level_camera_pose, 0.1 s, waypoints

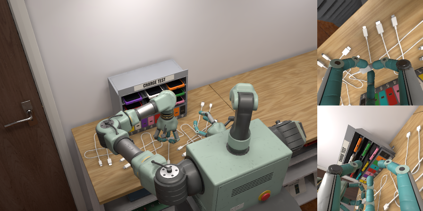R 155 1114 1179, -54 1 84, 0 100 -1, 44, tips 0 -30 146, 26 15 147, -26 15 147. L 1 1179 1108, 0 100 -1, -95 0 -32, 16, tips 0 15 131, 14 -7 132, -16 -7 132. Base. Camera 1253, -2 66 75, 100 3 0
R539779545446501584500600499044t500500500i500500500m500500500 L500795527500600499405500468016t500500500i500500500m500500500 B500500500

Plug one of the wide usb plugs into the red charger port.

R535780543446501584500600499044i500501500 L497793532501600499401501512002t500499500i493503496m508502496
